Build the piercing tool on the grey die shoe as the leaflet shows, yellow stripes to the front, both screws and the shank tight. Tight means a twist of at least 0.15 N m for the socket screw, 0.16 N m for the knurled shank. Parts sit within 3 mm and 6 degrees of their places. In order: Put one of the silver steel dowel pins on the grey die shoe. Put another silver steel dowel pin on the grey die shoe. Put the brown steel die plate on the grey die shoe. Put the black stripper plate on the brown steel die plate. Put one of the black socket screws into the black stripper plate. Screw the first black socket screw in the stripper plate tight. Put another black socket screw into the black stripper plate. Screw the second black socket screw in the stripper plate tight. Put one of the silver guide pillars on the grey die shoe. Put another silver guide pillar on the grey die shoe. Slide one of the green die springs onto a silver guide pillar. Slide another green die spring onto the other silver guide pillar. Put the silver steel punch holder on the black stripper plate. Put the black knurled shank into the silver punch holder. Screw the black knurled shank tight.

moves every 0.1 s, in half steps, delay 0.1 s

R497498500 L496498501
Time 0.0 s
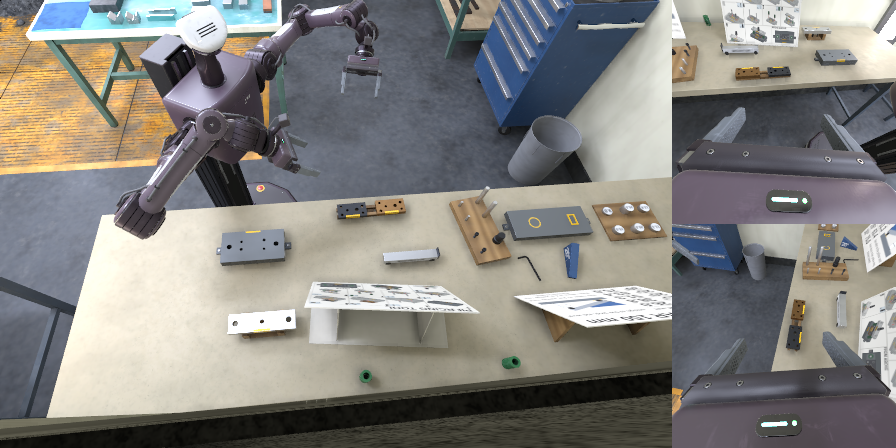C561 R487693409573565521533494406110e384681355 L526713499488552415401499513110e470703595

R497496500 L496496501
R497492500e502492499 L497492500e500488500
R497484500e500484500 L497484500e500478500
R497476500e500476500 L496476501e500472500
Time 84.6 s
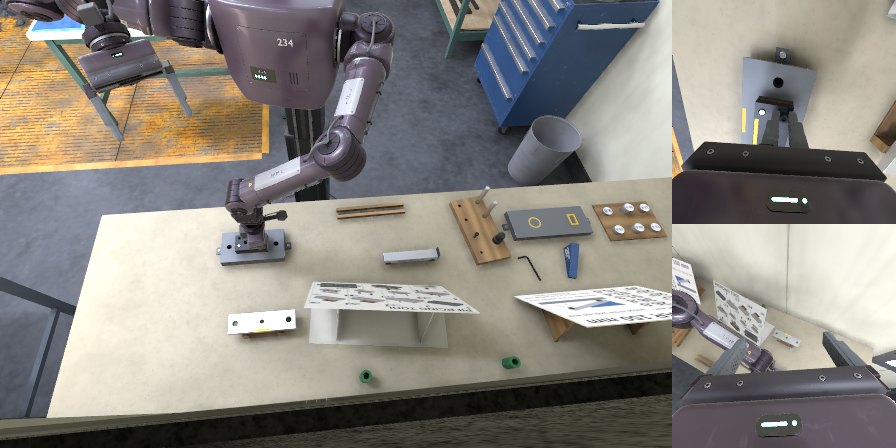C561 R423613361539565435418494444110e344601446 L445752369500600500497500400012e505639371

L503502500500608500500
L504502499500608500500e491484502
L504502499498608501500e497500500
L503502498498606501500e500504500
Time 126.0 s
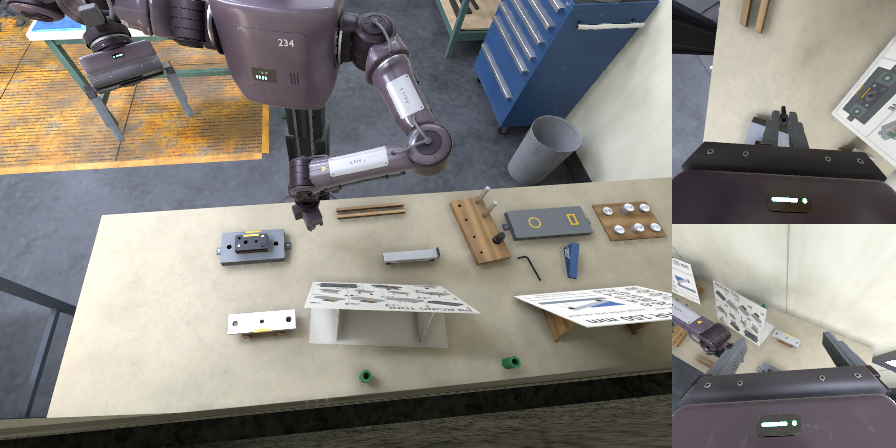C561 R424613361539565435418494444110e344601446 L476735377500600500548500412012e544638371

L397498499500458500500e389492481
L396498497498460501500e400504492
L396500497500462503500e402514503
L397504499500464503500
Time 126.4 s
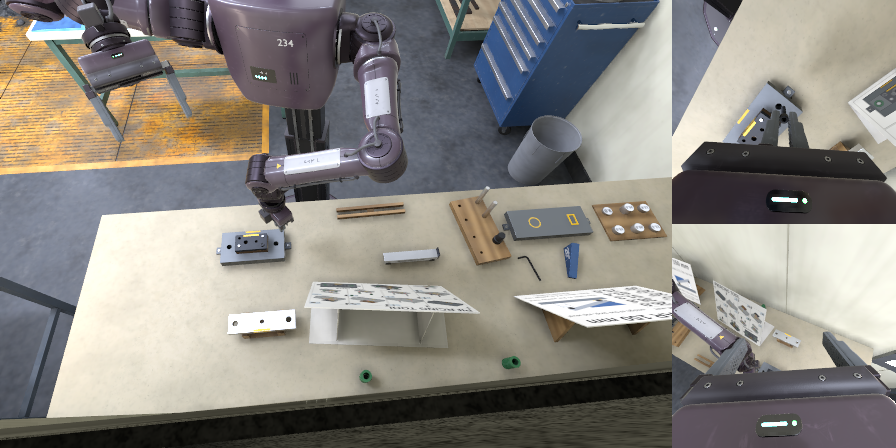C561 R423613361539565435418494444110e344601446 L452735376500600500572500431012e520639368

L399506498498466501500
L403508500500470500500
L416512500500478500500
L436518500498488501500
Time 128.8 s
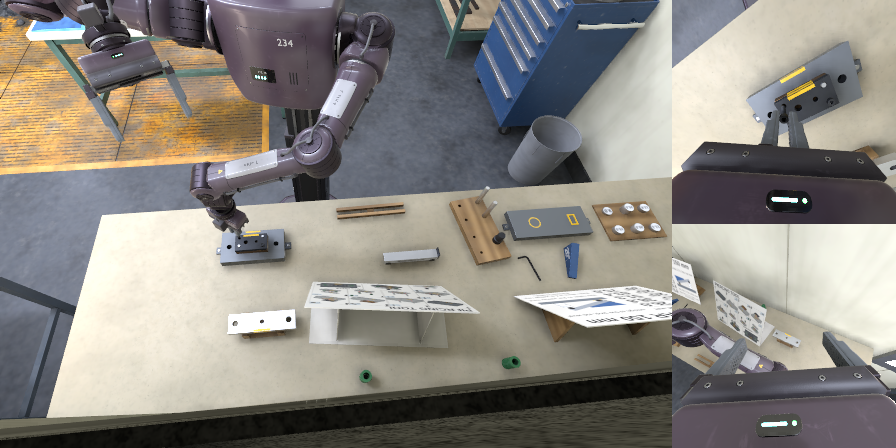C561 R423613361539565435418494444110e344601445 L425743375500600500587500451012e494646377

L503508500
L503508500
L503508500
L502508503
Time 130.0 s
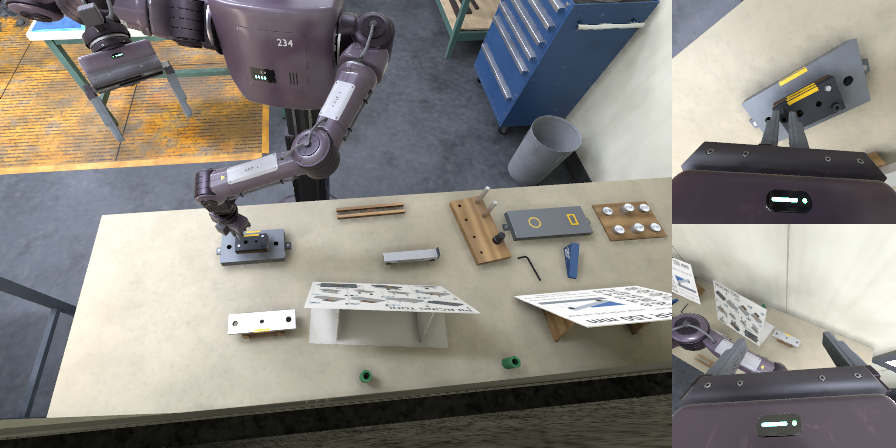C561 R423613361539565435418494444110e344601445 L425749375500600500587500451012e493650379

L504508502
L504508502
L504508502
L502508503
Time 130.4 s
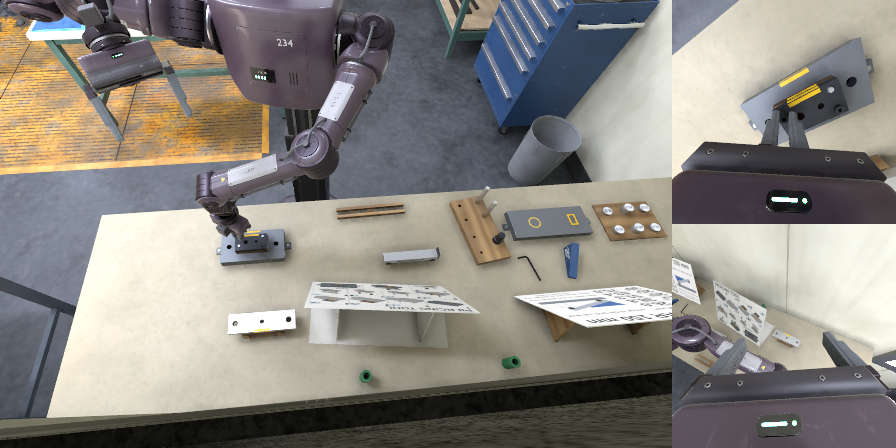C561 R423613361539565435418494444110e344601445 L425751375500600500587500451012e492651380

L501506502
hold
L504502502
hold
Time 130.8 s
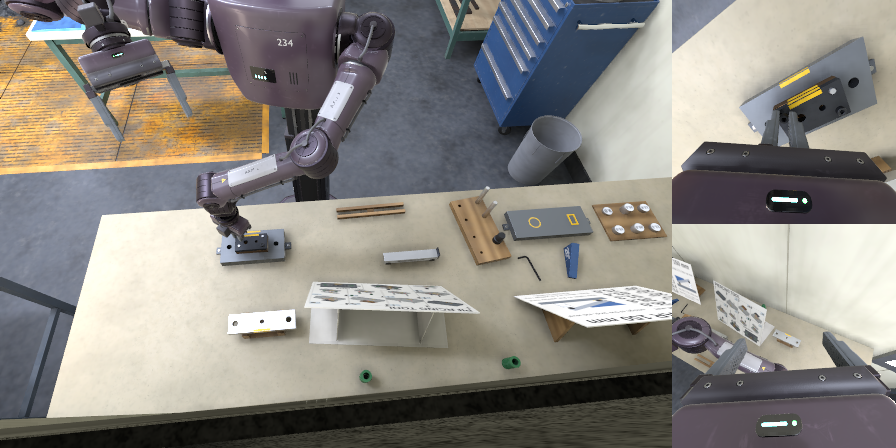C561 R424613361539565435418494444110e344601445 L425752375500600500587500451012e492651380

hold
hold
L504500502501506502500
L504500502501544502500
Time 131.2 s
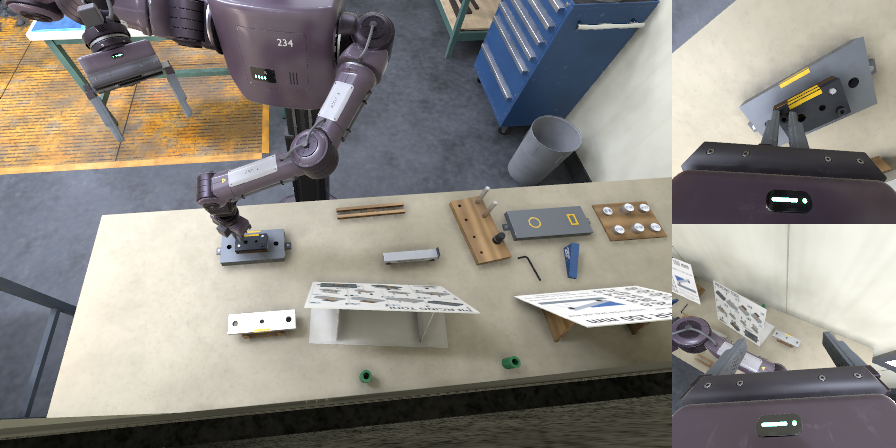C561 R423613361539565435418494444110e344601445 L425752375500600500586500450012e492651380

L504500502500584500500
L504500502499602498500
L504500502499606498500
L504500502500606500500e490496503
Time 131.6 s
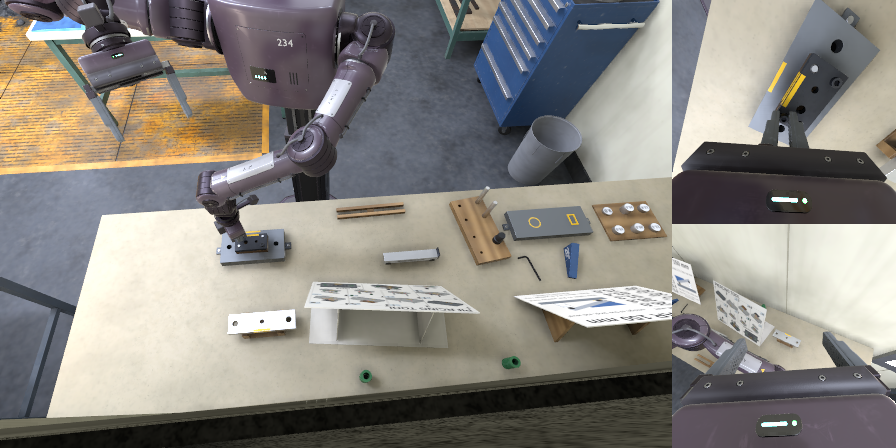C561 R423613361539565435418494444110e344601445 L425752375500600500532500405012e490646379

L504500502500606500500e498510504
L504500502500606500500e498508504
L504500502500606500500e492500503
L504500502500606500500e492498503
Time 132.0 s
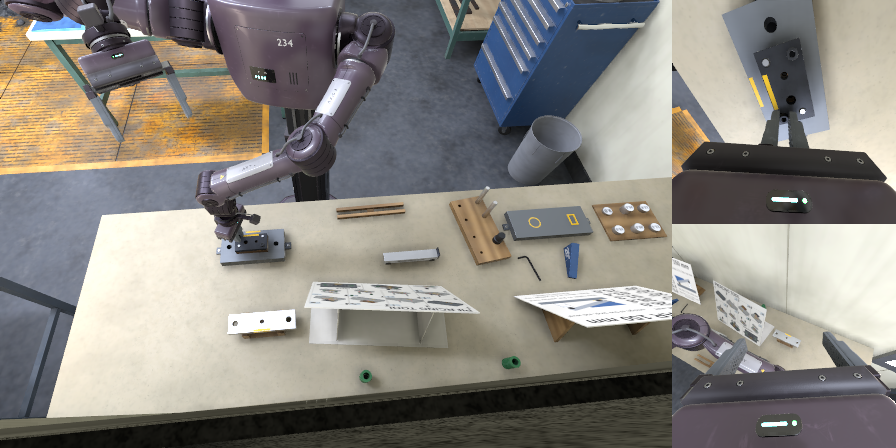C561 R423613361539565435418494444110e344601445 L425752375500600500453500411012e490647379

L504500502500606500500e495504504
L504500502500606500500e495506504
L504500502500606500500e495504504
L504500502500606500500e495502504
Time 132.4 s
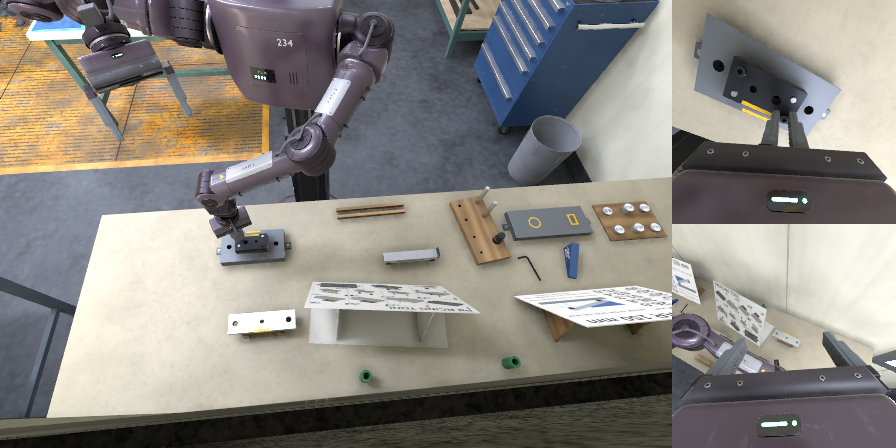C561 R423613361539565435418494444110e344601445 L425752375500600500401500483012e490647379

L504500502500606500500e492500503
L504500502500606500500e495502504
L504500502500608500500e495506504
L504500502500606500500e495504504
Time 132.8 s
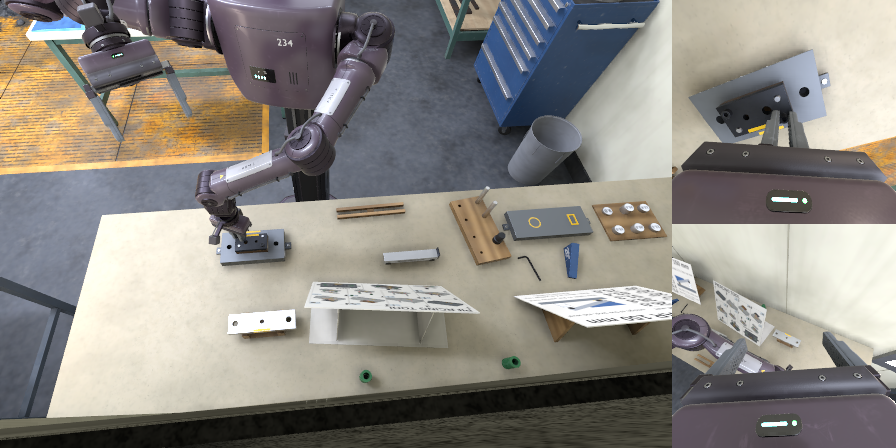C561 R423613361539565435418494444110e344601445 L425752375500600500414500552012e490647379

L504500502500606500500e497498502
L504502502500606500500e492498503
L504502502500606500500e495502504
L504502502500606500500e498508504
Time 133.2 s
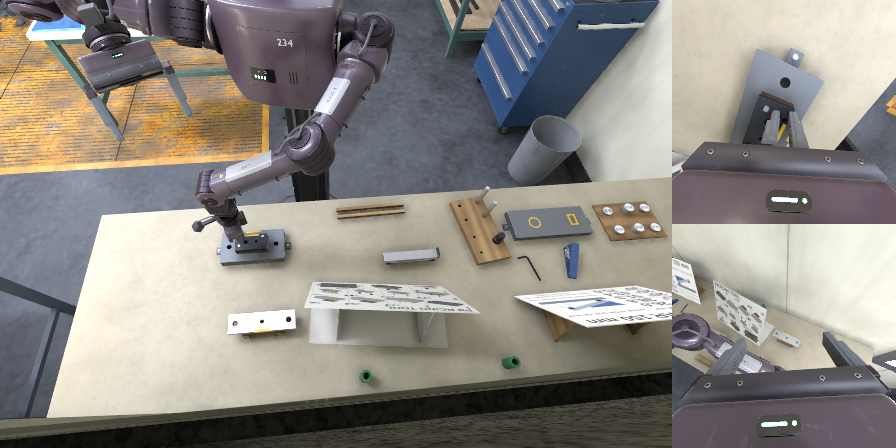C561 R423613361539565435418494444110e344601445 L425752375500600500478500598012e490646379

L504502502500606500500e498506504
L504502502500606500500e497500502
L504502502500606500500e494498502
L504502502500606500500
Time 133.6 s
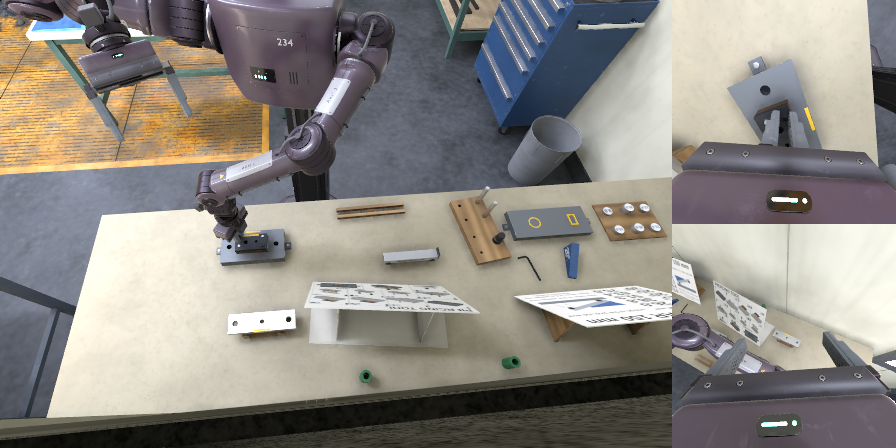C561 R423613361539565435418494444110e344601445 L425752375500600500564500577012e490646379

L504502502500598500510
L504502502500562500507
L504502502500522500500
hold
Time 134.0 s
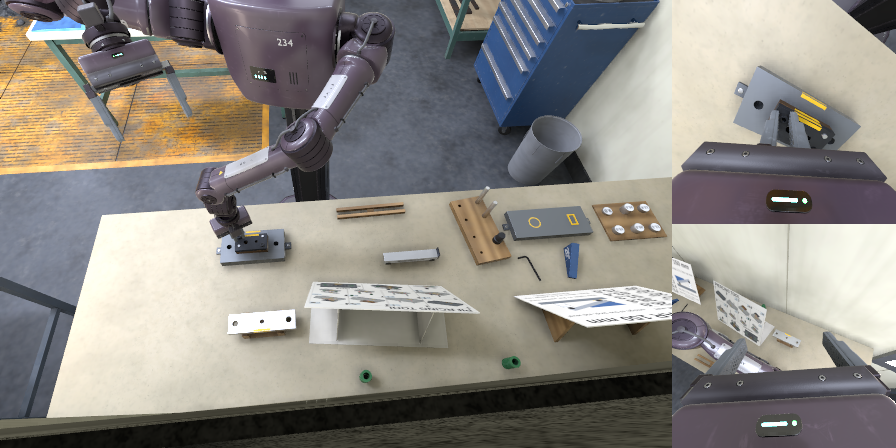C561 R423613361539565435418494444110e344601445 L426753375500600500588500548022e488643379

L501496502500492500500
L501496502500456500500
L501498502500418500500
L504500502500402500500
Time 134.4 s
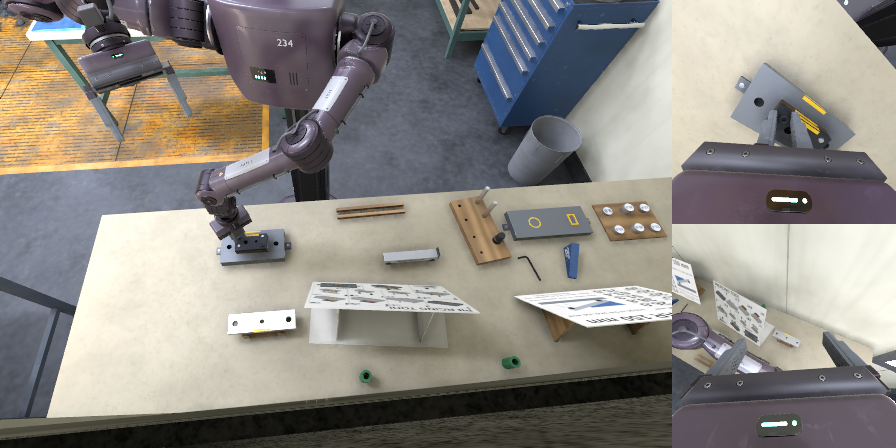C561 R423613361539565435418494444110e344601445 L425753375500600500568500573019e489645379

L504498502500398500500
L504498502500398500500
L504500502499400498500
L502500503497398500500
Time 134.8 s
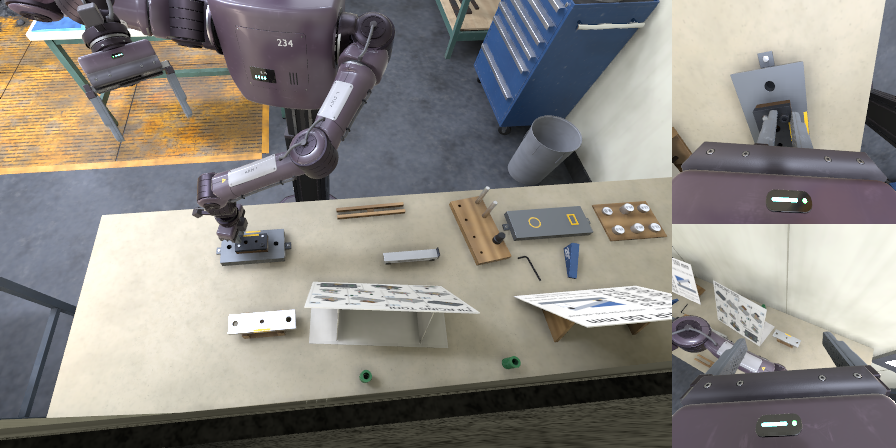C561 R424613361539565435418494444110e344601445 L426753375500600500497500600019e492652380

L501498502498398501500
L501498502500400500500
L504500502500400500500
L502500503500398500500
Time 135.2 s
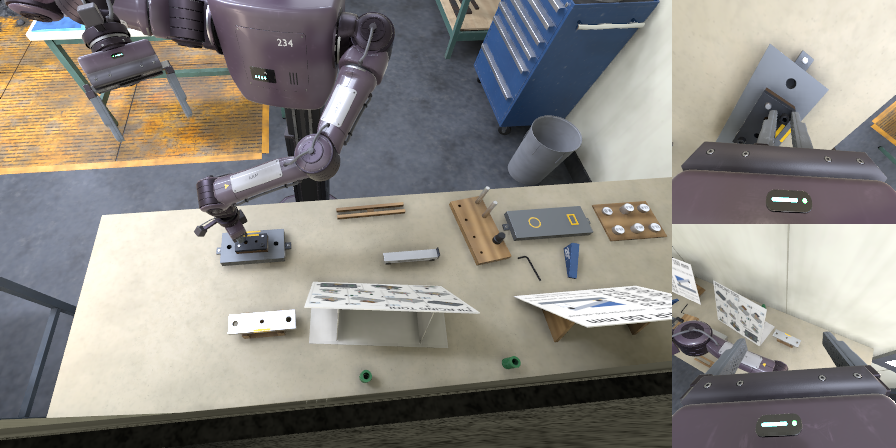C561 R423613361539565435418494444110e344601445 L425753375500600500428500569019e494658382

L502498503500398500500
L502498503498400501500
L503500500498398501500
L503500500500398500500
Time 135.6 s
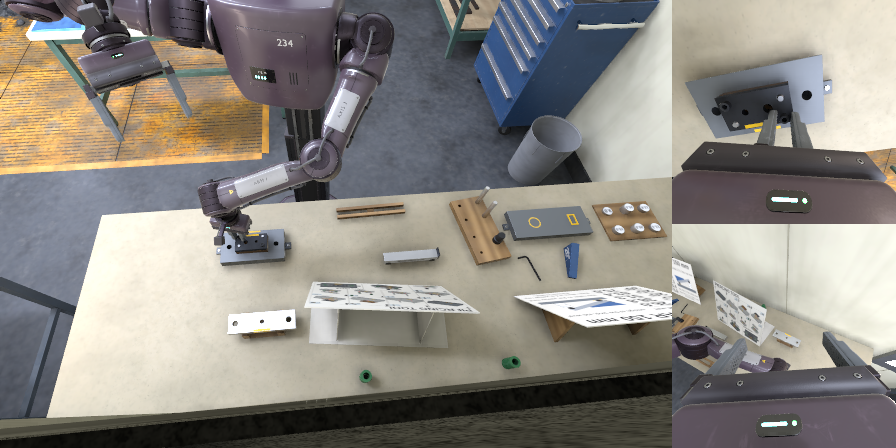C561 R423613361539565435418494444110e344601445 L425753375500600500400500499019e496663384

L502498503500398500500
L502498503500400500500
L502498503500400500500
L502500503500398500500
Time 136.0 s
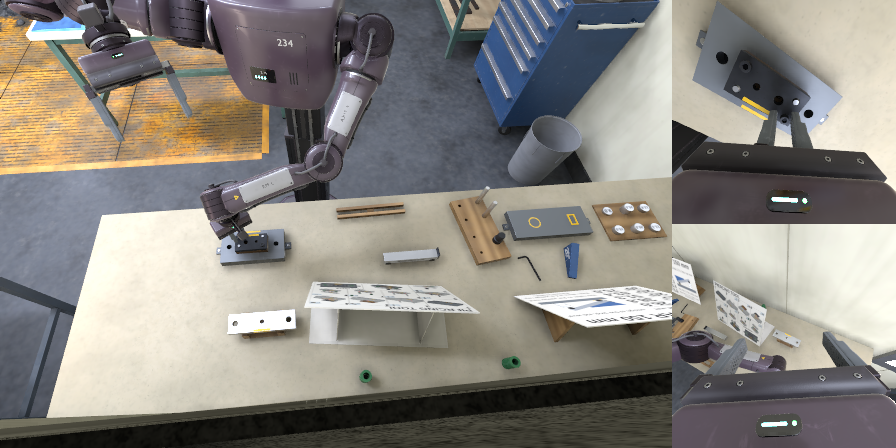C561 R423613361539565435418494444110e344601445 L425753375500600500429500429019e497668388

L502500503500398500500
L503498500500400500500
L503498500500400500500
L502498503500398500500
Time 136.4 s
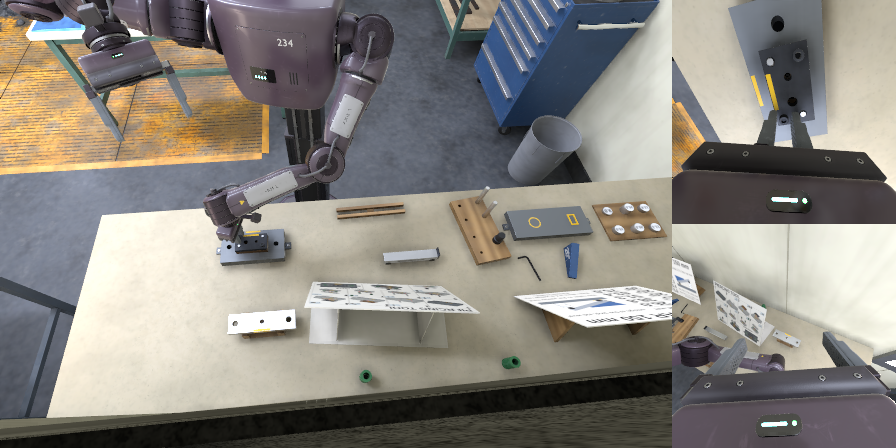C561 R423613361539565435418494444110e344601445 L425753375500600500509500400019e498673391

L502498503500398500500
L501498502500398500500
L501500502500400500500
L504500502500400500500
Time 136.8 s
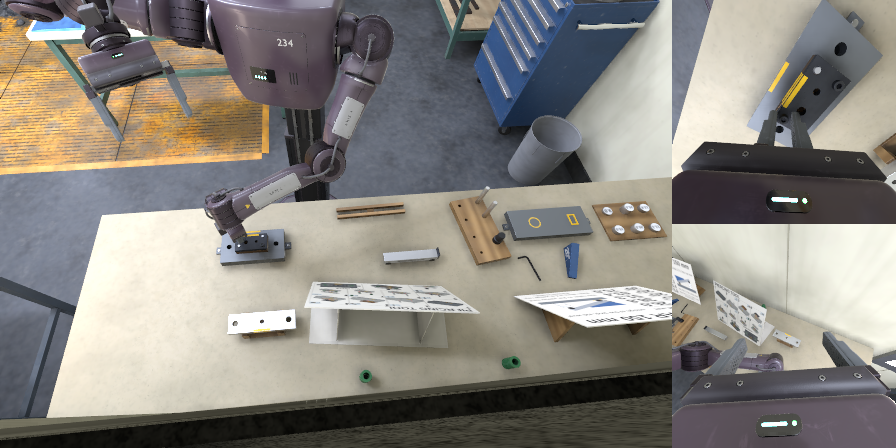C561 R423613361539565435418494444110e344601445 L425753375500600501570501428019e497677396

L504498502500406500500e498512517
L502498503499442498500
L501498502497480500500
hold
